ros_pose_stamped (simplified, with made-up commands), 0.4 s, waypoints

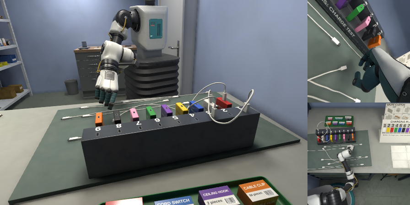R 478 -410 70, -5 -25 -97, 98 -20 0, 8, tips 17 30 106, 18 64 108, 6 43 74, -10 41 66, -22 39 60. Base. Camera 1110 -523 347, -83 40 -39, 44 90 -2
pose: {position: {x: 0.4780, y: -0.4099, z: 0.0695}, orientation: {x: 0.767, y: 0.629, z: -0.101, w: 0.082}}
gripper: {position: 0.0084}
thumb: {thumb_x: 0.0175, thumb_y: 0.0303, thumb_z: 0.1061}
index: {index_x: 0.0178, index_y: 0.0641, index_z: 0.1078}
middle: {middle_x: 0.0057, middle_y: 0.0434, middle_z: 0.0738}
ring: {ring_x: -0.0099, ring_y: 0.0406, ring_z: 0.0664}
little: {little_x: -0.0216, little_y: 0.0391, little_z: 0.0600}
base: {forward: 0.0000, left: 0.0000, turn_left: 0.000}

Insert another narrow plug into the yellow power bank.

pose: {position: {x: 0.4808, y: -0.3985, z: 0.0496}, orientation: {x: 0.613, y: 0.750, z: -0.127, w: 0.216}}
thumb: {thumb_x: 0.0175, thumb_y: 0.0301, thumb_z: 0.1062}
index: {index_x: 0.0178, index_y: 0.0645, index_z: 0.1079}
middle: {middle_x: 0.0057, middle_y: 0.0439, middle_z: 0.0741}
ring: {ring_x: -0.0101, ring_y: 0.0402, ring_z: 0.0658}
little: {little_x: -0.0210, little_y: 0.0388, little_z: 0.0597}
base: {forward: -0.0001, left: 0.0000, turn_left: -0.001}
